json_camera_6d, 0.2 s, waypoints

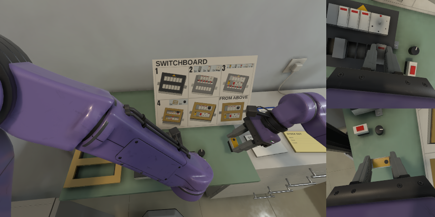R 253 120 503, -50 59 64, -5 -76 65, 44. L 48 168 505, -4 14 99, 100 -7 5, 22. Base. Camera 554, 0 -66 -76
{"right": {"position": [0.253, 0.120, 0.503], "rotation": [-0.865, -0.289, -0.409, -0.055, -0.757, 0.651], "gripper": 0.044}, "left": {"position": [0.048, 0.168, 0.505], "rotation": [-0.072, -0.988, 0.134, 0.997, -0.066, 0.051], "gripper": 0.022}, "base": [0.000, 0.000, 0.000]}

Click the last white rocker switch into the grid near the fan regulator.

{"right": {"position": [0.253, 0.120, 0.502], "rotation": [-0.865, -0.289, -0.409, -0.055, -0.757, 0.651], "gripper": 0.034}, "left": {"position": [0.047, 0.176, 0.514], "rotation": [-0.071, -0.988, 0.136, 0.997, -0.065, 0.050], "gripper": 0.001}, "base": [0.000, 0.000, 0.000]}
